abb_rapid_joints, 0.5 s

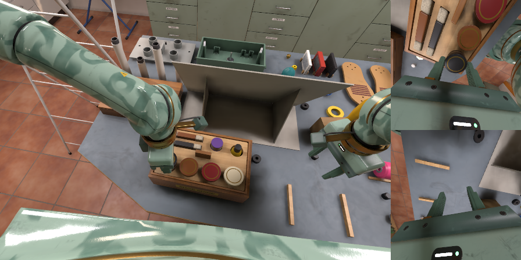R joints 55 71 -66 133 103 -105 -18, 330 -293 121, 0 1 -100, 94 35 0, 51. L joints 102 26 -119 129 100 -79 46, 308 98 115, -1 2 -100, -99 -15 1, 50. Torso joints 350. Base. Head 6 59. Camera 129 7 571, 51 5 -86, 10 -100 0
T_ROB_R: MoveAbsJ [54.9,71.2,-66.4,133.0,103.1,-104.7,-17.7], vmax, fine, tool0;
T_ROB_R: g_MoveTo 51.2;
T_ROB_L: MoveAbsJ [101.9,25.8,-118.9,129.5,100.1,-79.4,46.2], vmax, fine, tool0;
T_ROB_L: g_MoveTo 49.7;
Set_torso [350.5];
Set_base [0.0,0.0,0.0];
Set_head [5.6,59.0];

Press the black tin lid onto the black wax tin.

T_ROB_R: MoveAbsJ [54.8,71.3,-66.4,133.1,102.9,-104.6,-17.7], vmax, fine, tool0;
T_ROB_L: MoveAbsJ [100.7,25.7,-119.6,129.1,98.3,-79.1,46.4], vmax, fine, tool0;
T_ROB_L: g_MoveTo 39.0;
Set_base [0.0,0.1,0.0];
